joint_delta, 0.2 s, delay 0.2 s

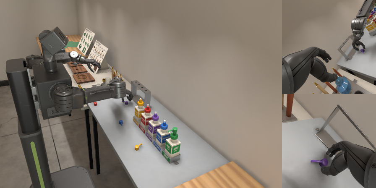R joints 86 -6 -106 70 53 -66 85, 562 135 33, -1 0 -100, 100 9 -1, 39, tips 12 13 104, 20 65 105, 5 66 105, -8 34 56, -17 33 50. L joints 102 112 -101 115 134 -35 -53, 423 422 202, 46 -27 -85, -73 42 -53, 45, tips 12 -11 104, 20 -68 105, 5 -68 106, -8 -34 55, -18 -33 50. Torso joints 639. Base. Camera -46 -1177 829, 43 78 -45, 88 -47 4

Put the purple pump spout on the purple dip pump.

R452503531489445488492487t500506500i500491500m500493500r500500499l500500500 L500500498500501501498501t500500500i500501500r500500500l500500500
